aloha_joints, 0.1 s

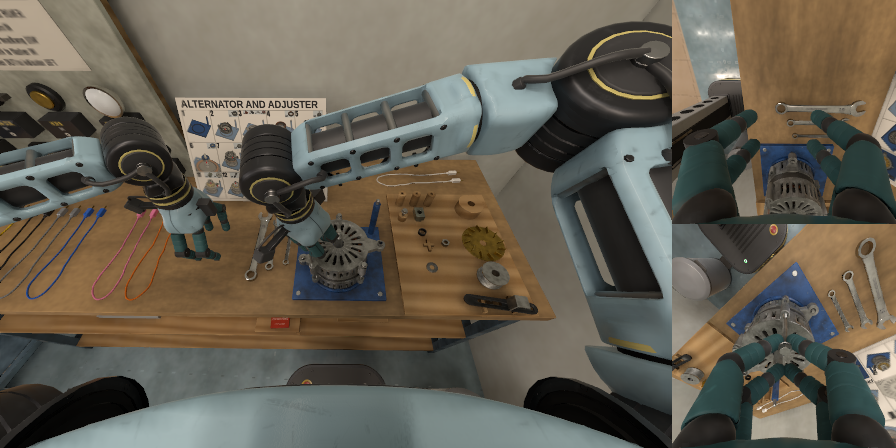R joints 111 4 -101 104 -79 85 -135, 361 42 187, 15 -14 -98, 61 79 -2, 1, tips 19 -8 131, 19 10 131, -19 6 130, -19 -6 130. L joints 108 72 -108 128 -86 86 54, 379 260 164, 1 0 -100, 100 0 1, 55, tips 19 35 132, 19 -36 131, -19 -35 131, -19 35 131. Torso joints 739. Base. Head 0 54. Camera 126 2 577, 58 0 -81, 0 -100 0
[1.889, 1.265, -1.878, 2.233, -1.504, 1.507, 0.948, 0.49, 0.019, 0.035, 0.132, 0.019, -0.036, 0.131, -0.019, -0.035, 0.131, -0.019, 0.035, 0.131, 1.936, 0.066, -1.769, 1.818, -1.387, 1.482, -2.362, 0.01, 0.019, -0.008, 0.131, 0.019, 0.010, 0.131, -0.019, 0.006, 0.130, -0.019, -0.006, 0.130, 0.739, 0.000, 0.000, 0.000, 0.001, 0.950]

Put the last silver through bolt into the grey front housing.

[1.889, 1.265, -1.878, 2.233, -1.504, 1.507, 0.948, 0.49, 0.019, 0.036, 0.131, 0.019, -0.035, 0.131, -0.019, -0.035, 0.131, -0.019, 0.034, 0.131, 1.929, 0.064, -1.777, 1.819, -1.395, 1.474, -2.359, 0.00, 0.019, -0.003, 0.129, 0.019, 0.002, 0.127, -0.019, 0.000, 0.127, -0.019, 0.001, 0.128, 0.739, 0.000, 0.000, 0.000, 0.000, 0.950]
